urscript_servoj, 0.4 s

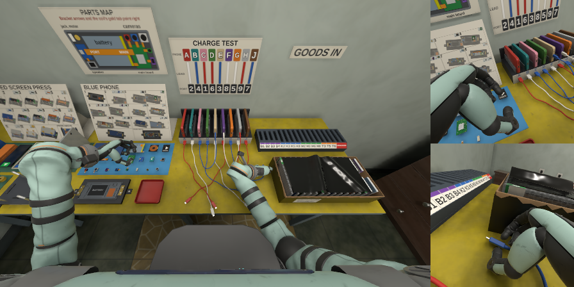R joints 11 -3 -22 84 -18 -118 172, 439 -232 810, 53 -28 -80, -22 -96 19, 9, tips 14 24 91, 14 55 92, 5 36 62. L joints 2 26 22 130 94 -108 60, 378 286 1012, 3 -57 -82, -100 -4 0, 14, tips 14 -21 91, 14 -58 91, 6 -37 62. Torso joints 319. Base. Head 0 49. Camera 98 2 1442, 62 0 -79, 0 -100 0
servoj([0.1983, -0.0437, -0.3805, 1.4709, -0.3150, -2.0510, 3.0052]) # right
rq_move(226) # right
set_thumb([0.014, 0.024, 0.091]) # right
set_index([0.014, 0.055, 0.092]) # right
set_middle([0.005, 0.036, 0.062]) # right
servoj([0.0362, 0.4502, 0.3919, 2.2612, 1.6319, -1.8930, 1.0554]) # left
rq_move(211) # left
set_thumb([0.014, -0.021, 0.091]) # left
set_index([0.014, -0.058, 0.091]) # left
set_middle([0.006, -0.037, 0.062]) # left
set_torso([0.319])
set_base([0.000, 0.000, 0.0000])
set_head([-0.0029, 0.8502])

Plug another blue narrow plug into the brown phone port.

servoj([0.2043, -0.0509, -0.3627, 1.4282, -0.3400, -2.0140, 3.0073]) # right
rq_move(227) # right
set_middle([0.005, 0.036, 0.063]) # right
servoj([0.0374, 0.4511, 0.3914, 2.2603, 1.6327, -1.8933, 1.0566]) # left
rq_move(209) # left
set_base([0.000, 0.000, 0.0002])
